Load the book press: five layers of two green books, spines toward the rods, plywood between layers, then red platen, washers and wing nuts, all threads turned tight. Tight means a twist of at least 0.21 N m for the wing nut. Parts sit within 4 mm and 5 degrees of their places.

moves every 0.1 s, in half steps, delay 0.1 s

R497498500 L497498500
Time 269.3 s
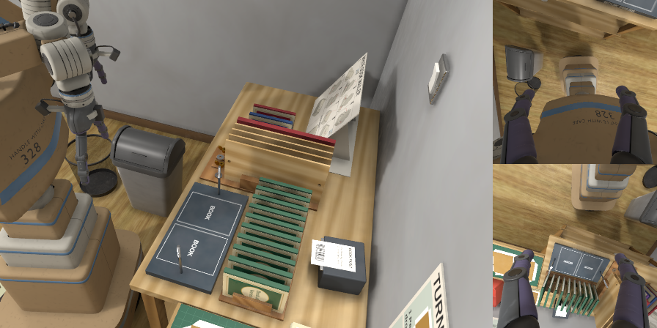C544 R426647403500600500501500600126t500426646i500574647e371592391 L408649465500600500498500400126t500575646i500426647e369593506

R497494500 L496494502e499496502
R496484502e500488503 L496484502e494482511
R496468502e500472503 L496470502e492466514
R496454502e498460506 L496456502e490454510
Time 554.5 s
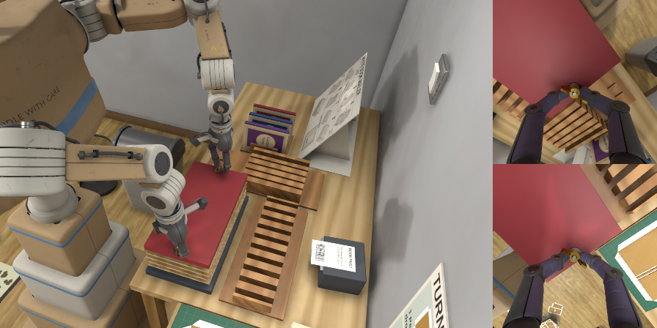C544 R472693375504599511548508413012t500485648i500513647e432591339 L494693444500600500453500588013t500515645i500486646e479593488

R497496500503550505500 L496496502500560500500
R497496500503548505500 L496496502500558500500
R497498500503548505500 L496496502500558500500e501506496
R497498500503548505500 L496496502503556500500
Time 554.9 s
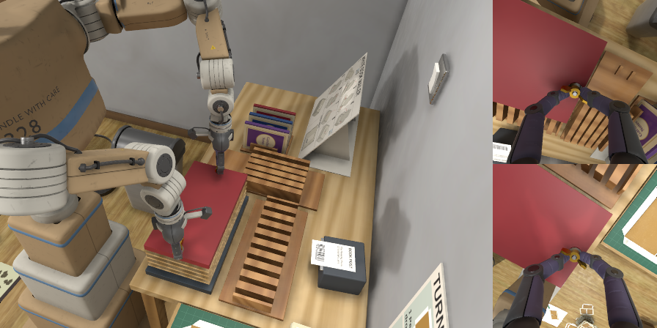C544 R472693375504599511515511402013t500485648i500514647e432595337 L494693444500600499492501600013t500515645i500486646e479592487

R497498500503544505500 L496496502501552498500
R497498500503542505500 L496496502500550500500
R497498500503542505500 L496496502500550500500e501508498
R497498500503540505500 L496496502502548501500
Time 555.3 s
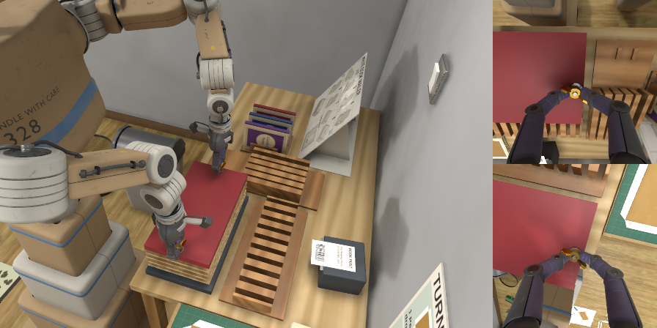C544 R472693375504599511484512402013t500485648i500514647e432597336 L494693444500600500528501596013t500515645i500486646e479592487

R497498500503538505500 L496496502500546500500
R498498499502538504500 L496496502500544500500
R497498500502536504500 L496496502500542500500
R497498500503536502500 L496496502501542498500
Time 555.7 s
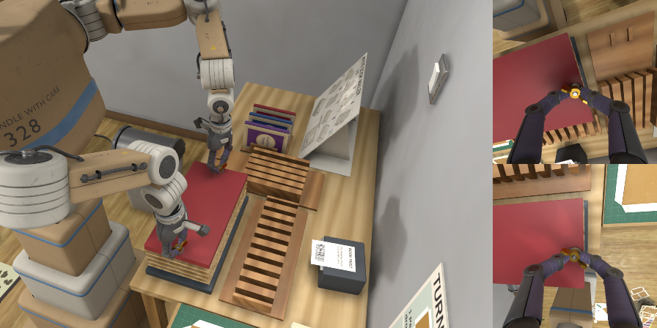C544 R472693375503599511458512410012t500485648i500514647e433599335 L494693444500600500556501583013t500516645i500486646e479592487

R498498499503534502500 L496496502501540498500e501510498
R498498499503532502500 L496496502500540500500
R497498500502532504500 L498496503500538500500
R497498500502530504500 L498496503502534501500
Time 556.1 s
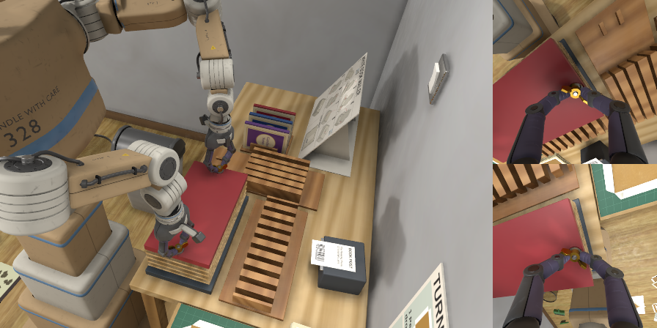C544 R472693375504599512439511422013t500485648i500514647e432600334 L494693444500600499577501564013t500516645i500487646e479593488

R498498499502530501500 L498496503503534500500
R498498499502530501500 L498496503500534500500
R498498499503530502500 L498496503500532500500
R498498499503524502500e500500500 L498496503500524500500
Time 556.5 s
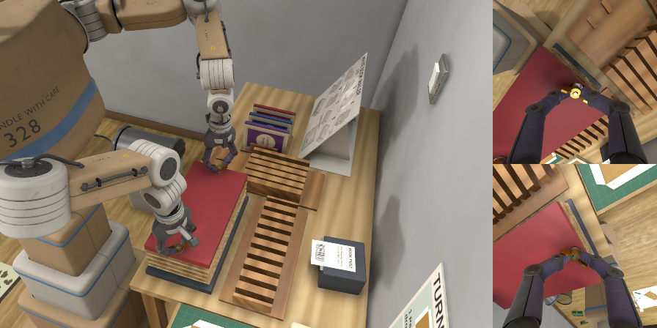C544 R472693375504599511424510436013t500485648i500514647e432602334 L494693444499600500589501545013t500516645i500487646e479592487

R498498499502518501500 L498496503501516498500
R498498499500514500500 L498496503501514498500e500504497
R498498499500512500500 L498496503500512500500
R498498499502512501500 L498496503500512500500
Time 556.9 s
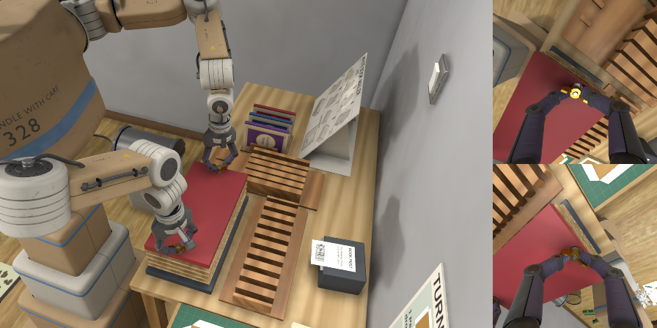C544 R472693375504599512418510444013t500485647i500514647e432602334 L494693444500600500594500535013t500516645i500487646e479591487

R498498499502512501500 L498496503500512500500e501508498
R497498498502512501500 L498496503501512498500
R498498499500512500500 L498496503501510498500
R498498499500512500500 L498496503501512498500
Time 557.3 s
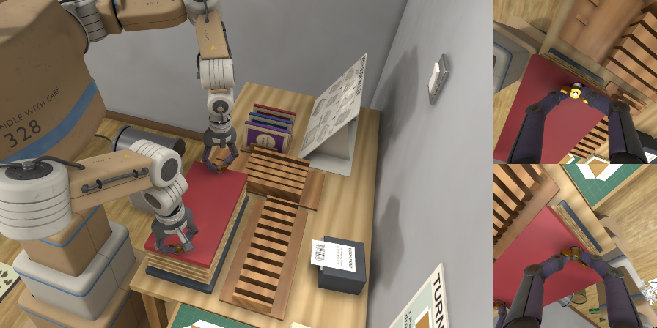C544 R472693375503599512414509450012t500485647i500514647e432603334 L494693444500600499596500528013t500516645i500487646e479593488

R497498498500512500500 L498496503502512501500
R497498498502512501500 L499496502502512501500
R497498498502514501500 L499496502500512500500
R497498498500512500500 L498496503501512498500
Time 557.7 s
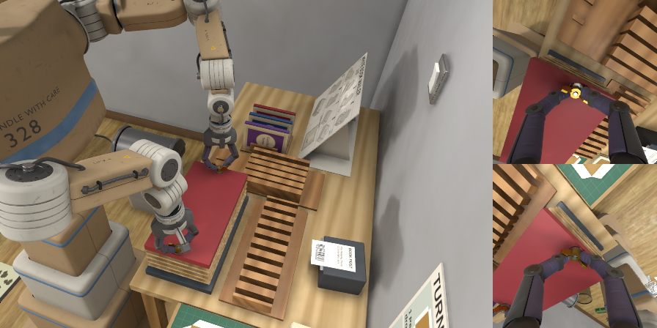C544 R472693375503599512410508456012t500486647i500514647e432603334 L494693444499600500598501521013t500516645i500487646e479592487

R497498498500512500500 L498496503501510498500
R497498498502512501500 L499496502500510500500
R497498498502512501500 L499496502500512500500
R497498498500512500500 L498496503500512500500
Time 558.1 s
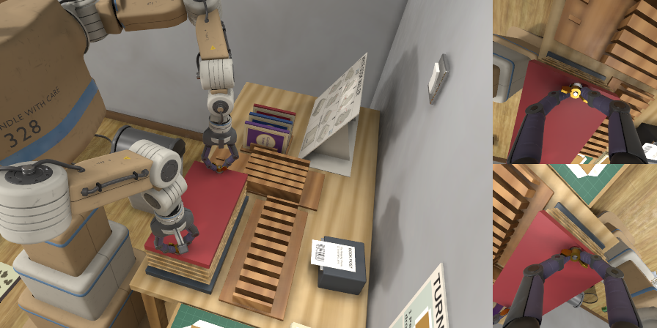C544 R472693375504599512408508462012t500486647i500514647e432604333 L494693444499600500599501515013t500516645i500487646e479592487

R496498499500498500500 L497496500500496500500
hold
Lt500489496i500519492
hold
